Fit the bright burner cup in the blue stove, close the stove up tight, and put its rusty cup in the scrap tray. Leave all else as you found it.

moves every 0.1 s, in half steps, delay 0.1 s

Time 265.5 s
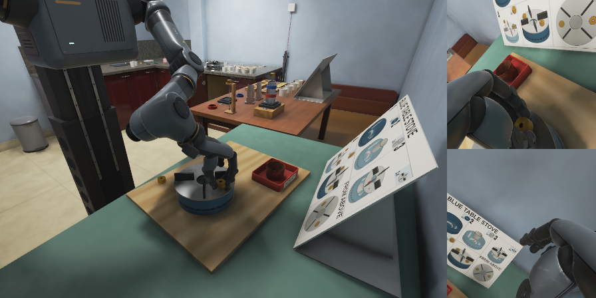C528 R517466375500600501583501444096t517487622i529606623m506607625r482607621e422443347 L498583364501600500413500450015t517470623i525438624m506437624r487458557e470527440

L501504502501574502500
L501504502501596502500
L499504503500612500500e572480595
L501506504500618500500
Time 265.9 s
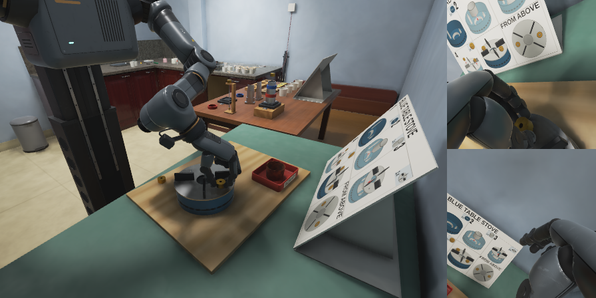C528 R517466376500600501583501444096t517487622i529606624m506607625r482607621e422443347 L497583363501600500402501518015t517470623i525438624m506438624r487458557e484526458

L501506504501622502500e565452587
L501506504501622504500
L504506505501620502500e552428549
L504506505501608502500
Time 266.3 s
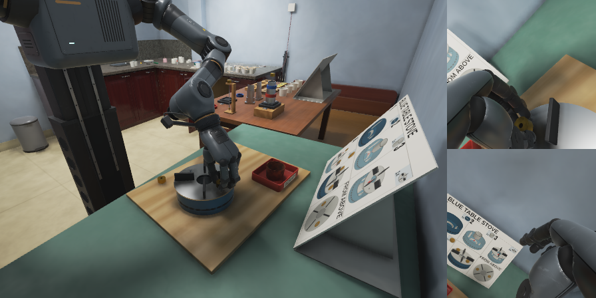C528 R517466376500600501583501444096t517487622i529606624m506607625r482607621e422443347 L497583364500600501443500582015t518470623i525438624m506438624r487458557e493518470

L504506505501594502500
L506506504501582502500
L508506504499568503500
L510506503501556502500e510436458
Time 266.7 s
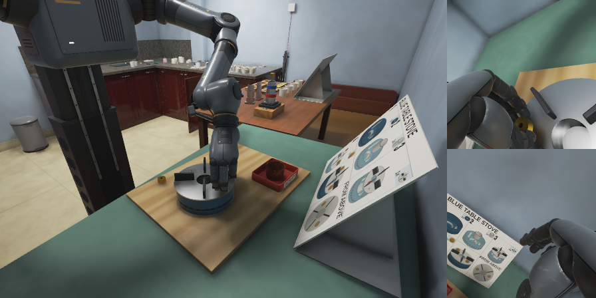C528 R517466376500600501583501444096t517487622i529606623m506607625r482607621e422442347 L497583364500600500512500599015t518470623i525438624m506438623r487458557e503496468

L509506501502552499500t500482494i499508498m500507497r500499500e500474464
L509506501502550499500e493512479
L508506499501556502500e484546480
L508506499501570502500
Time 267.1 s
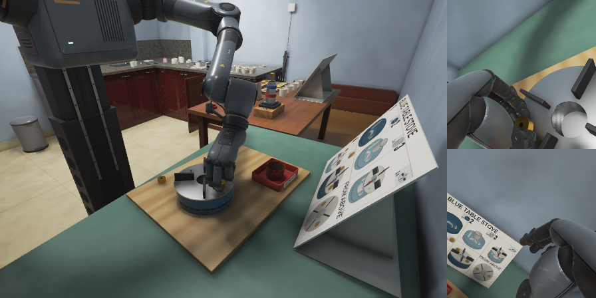C528 R516466376500600501583500444096t517487622i529606624m506607625r482607621e422442347 L497583364501600500548500588015t518469623i525438625m506437623r486457557e501497463

L506506500501570502500
L506506498501556502500
L506504498500536500500t500491498i500505499m500504499
L504504499500516500500t501500500i500501500m500501500
